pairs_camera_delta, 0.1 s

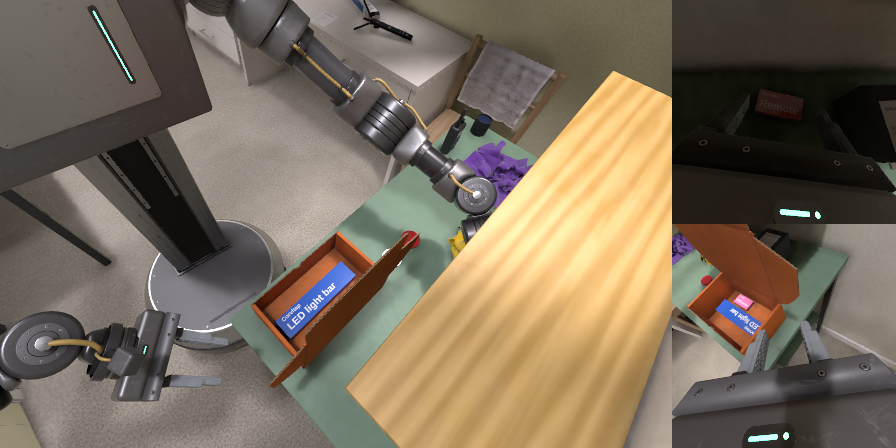R -187 213 481, 75 34 57, 0 86 -52, 45. L 366 207 684, 33 90 28, -87 40 -30, 92. Base. Camera 720, 6 -51 -86

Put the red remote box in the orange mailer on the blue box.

R: position x=+0 y=+0 z=+0 | L: position x=+1 y=+2 z=+2 | base forward=+0 left=+0 turn_left=+0.0
